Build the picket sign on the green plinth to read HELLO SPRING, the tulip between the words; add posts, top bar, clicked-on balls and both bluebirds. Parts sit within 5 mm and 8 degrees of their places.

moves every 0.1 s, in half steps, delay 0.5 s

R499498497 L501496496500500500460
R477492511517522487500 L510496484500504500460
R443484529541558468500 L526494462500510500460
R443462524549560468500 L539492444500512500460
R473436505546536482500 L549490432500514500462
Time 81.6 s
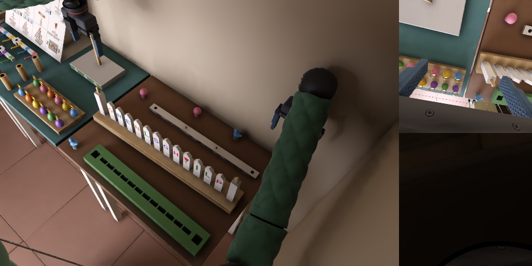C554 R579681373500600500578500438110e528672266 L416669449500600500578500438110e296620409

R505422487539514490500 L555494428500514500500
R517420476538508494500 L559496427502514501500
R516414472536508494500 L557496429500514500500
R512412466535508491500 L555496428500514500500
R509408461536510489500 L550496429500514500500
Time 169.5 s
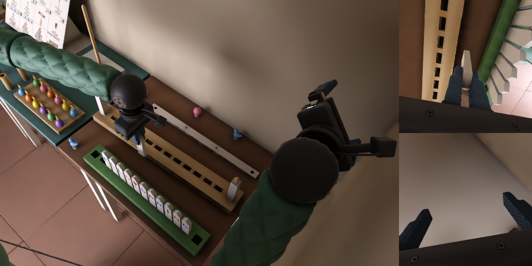C554 R575605335560532574547561436110e498693242 L462693375501600500441501420011e344636417

L466518457500502500500
L485512471
hold
hold
hold
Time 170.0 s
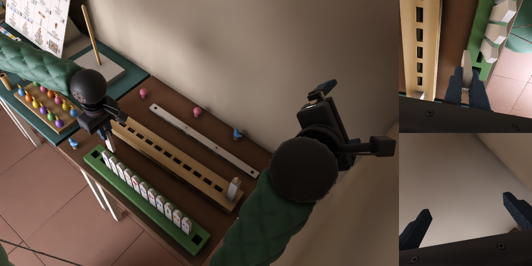C554 R574605335560532574547561436110e498693242 L435697376501600500439500421011e316628415

hold
hold
L501496496
L502496494
hold
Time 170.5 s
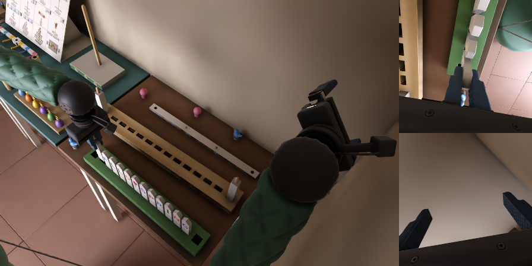C554 R575605336560532574547561436110e498693242 L432699371501600500438500422011e314629414

hold
hold
L501518498
L501538498501500503500
L499542497
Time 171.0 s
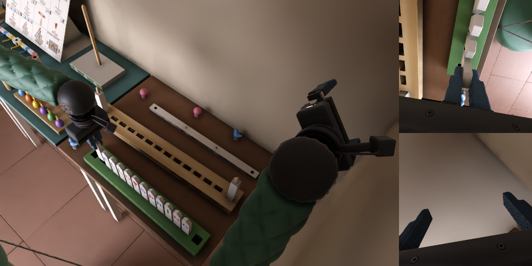C554 R575605336560532574547561436110e498693242 L432699371501600500438500422011e315629414

L501534498500500500517
L501518498
hold
hold
hold
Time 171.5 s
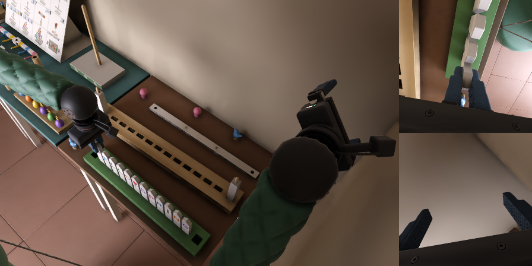C554 R575605336560532574547561436110e498693242 L432706371499600500438500422011e316632412

L501498496
hold
hold
hold
L499462497
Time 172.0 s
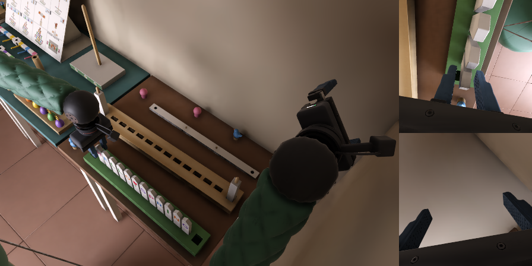C554 R575605335560532574547561436110e498693242 L432708371500600500438500422028e315632412

L497428503500500500516
L493420533
L489430568500498500500
L485448590500496500500
L483462602
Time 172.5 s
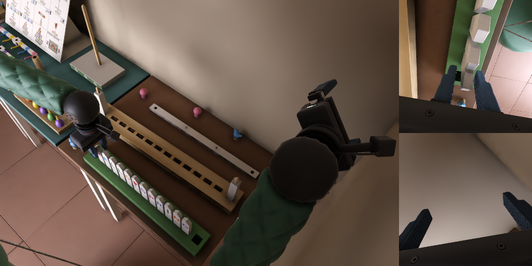C554 R575605336560532574547561436110e498693242 L432708371500600500438499422028e315633412

L481472603500496500500
L483476604e474454508
L483480604502496501500
L483480604502496501500
L487488585
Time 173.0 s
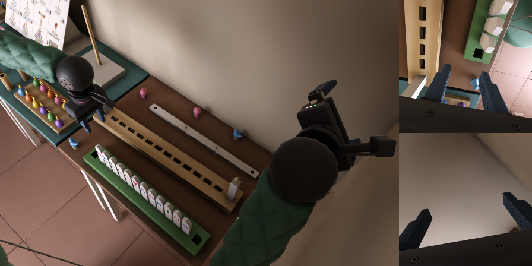C554 R575605336560532574547561436110e498693242 L430690387500600500439500421044e309621416

L488492570
L494496536
hold
hold
hold
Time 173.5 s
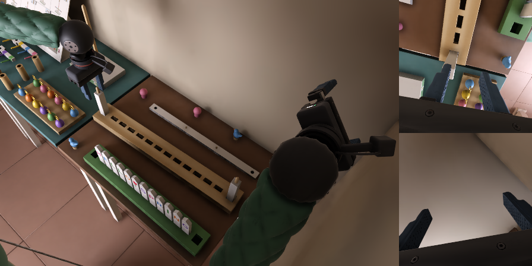C554 R575605336560532574547561436110e498693241 L424685418500600499442499419044e300608417

L499522496501498498500
L499548496
L499564496
L501566496
L501556498
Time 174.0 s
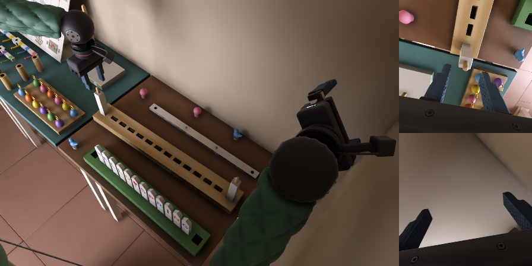C554 R575605336560532574547561436110e498693241 L424685423500600500442500419044e300607417

L499540497
L499520496502500501500
hold
hold
L501496498500500500460
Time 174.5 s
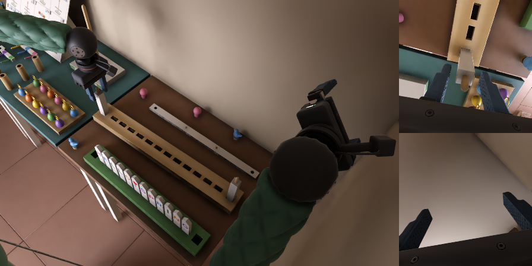C554 R575605336560532574547561436110e498693242 L424700422501600500443500418044e301613415

L501496498500500500460
L501496498500500500464
hold
hold
hold
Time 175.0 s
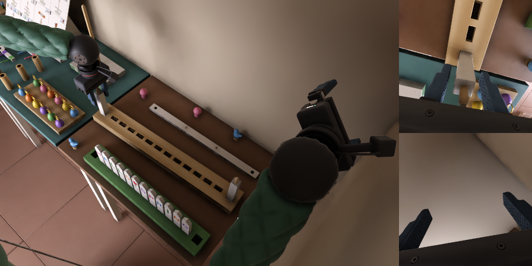C554 R575605335560532574547561436110e498693241 L424704422500600500443500418036e302615415

L499468497
L498438493
L488428468e487470506
L479438438500502500500
L494460415500504500500
L516482400
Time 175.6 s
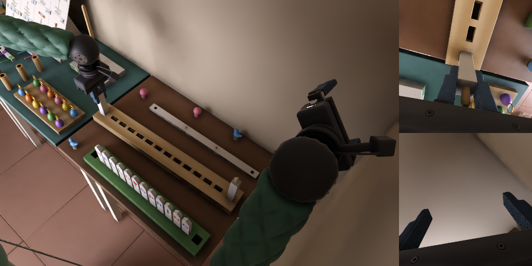C554 R575605336560532574547561436110e498693241 L423702422500600500443500418023e301614415

L531498400499502502500
L537502399499504502500
L522508400500504500500
L501514401500504500500
L486518419
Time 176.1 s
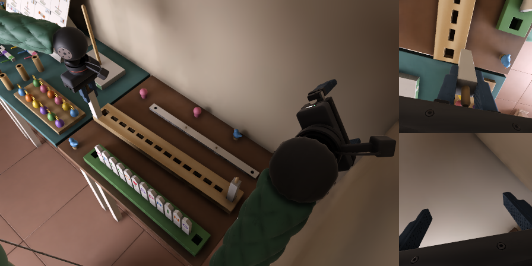C554 R574605335560531574547561436110e498693242 L422689408501600500441501419023e297609415

L481520440500502500500
L486514468
hold
hold
hold
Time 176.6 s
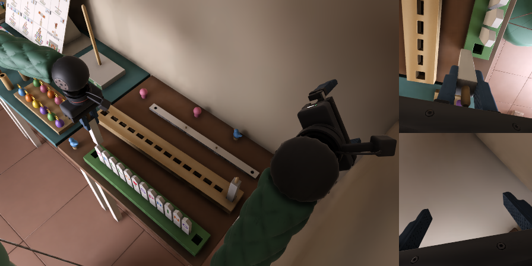C554 R575605336560532574547561436110e498693242 L426693381500600500439500421023e306621414

hold
hold
L501516496498500499500e506502502
L501536498498502499500
L501542498
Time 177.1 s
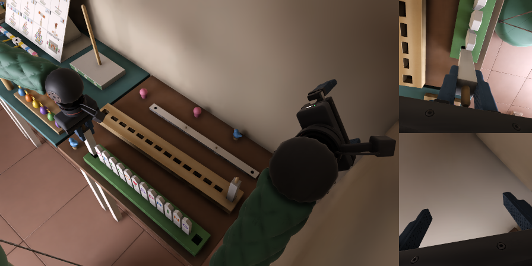C554 R575605336560532574547561436110e498693242 L424695377500600500438500421023e305622413

L501536498500500500521
L501518498
L501504498
hold
hold
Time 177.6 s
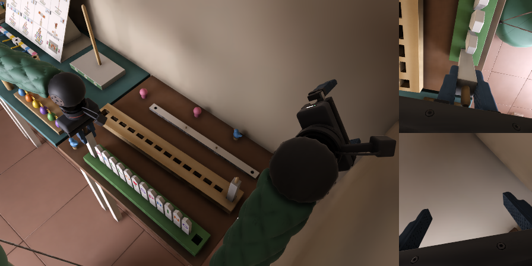C554 R575605335560532574547561436110e498693242 L425700377500600499438500422023e306623413

hold
hold
L501454498
L504412495
L523402489
